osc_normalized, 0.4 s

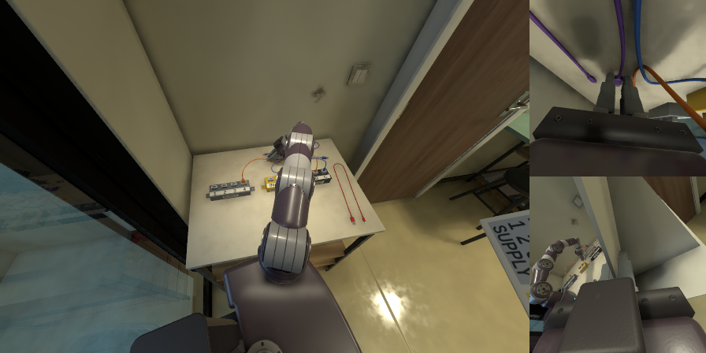R 468 -264 335, 43 88 -22, 72 -48 -49, 7. L 233 706 18, -58 19 -79, -32 -95 1, 14. Base. Head 70 52. Camera -32 72 739, 21 58 -79, 94 -34 0

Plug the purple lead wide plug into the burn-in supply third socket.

[0.002, 0.002, 0.000, 0.000, 0.000, 0.000, 1.00, -0.070, 0.007, 0.148, 0.073, -0.058, 0.021, 1.00, 0.000, 0.000, 0.000, 0.000, 0.000]
